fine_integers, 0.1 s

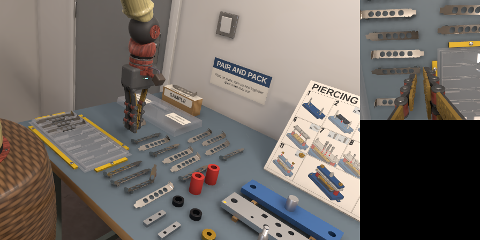R 482 23 69, 0 0 -100, -100 -1 0, 13. Base. Camera -69 -593 485, 70 57 -42, 68 -72 16
48176,2300,6948,22283,-22132,27,1296,0,0,0

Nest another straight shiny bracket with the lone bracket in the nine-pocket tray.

48219,2326,4584,22263,-22135,18,1300,3,7,1
